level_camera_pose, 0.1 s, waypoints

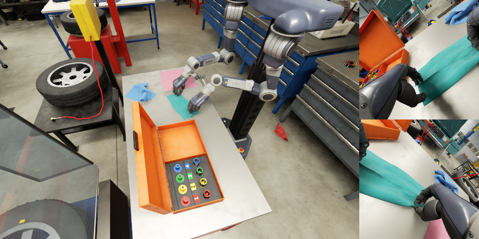R -10 802 904, 0 100 0, -90 0 -44, 0, tips 16 44 122, 23 57 125, 6 56 124, -10 43 56, -22 41 51. L 88 784 729, -6 100 -4, 87 7 48, 28, tips 15 -25 124, 24 -69 125, 6 -69 125, -10 -40 66, -22 -39 60. Base. Camera 817, -1 77 63, 100 1 0
R498700476500600500410500456000t500500500i500500500m500500500r500500500l500500500 L522696432494600496587507548028t500500500i500500500m500500500r500500500l500500500 B500500500

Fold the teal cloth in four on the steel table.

R498701476501600500410501457000t502520491i498488495m499490495l500500501 L522696432496600497587505548032t500502500i500499500m500498500
